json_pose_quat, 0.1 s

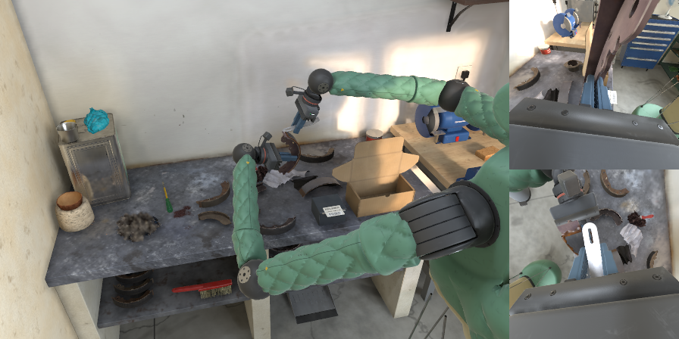R 821 226 453, 23 33 -92, 97 -18 18, 23. L 818 235 325, -6 -96 -27, -98 11 -17, 3. Base. Camera -413 845 1209, 78 -28 -57, -36 -93 -4
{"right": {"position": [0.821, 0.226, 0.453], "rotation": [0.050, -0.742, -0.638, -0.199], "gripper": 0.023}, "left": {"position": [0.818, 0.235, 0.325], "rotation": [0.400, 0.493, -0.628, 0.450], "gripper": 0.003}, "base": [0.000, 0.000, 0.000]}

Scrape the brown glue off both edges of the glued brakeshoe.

{"right": {"position": [0.820, 0.225, 0.450], "rotation": [0.053, -0.740, -0.639, -0.205], "gripper": 0.001}, "left": {"position": [0.818, 0.236, 0.325], "rotation": [0.404, 0.497, -0.626, 0.446], "gripper": 0.000}, "base": [0.000, 0.000, -0.001]}
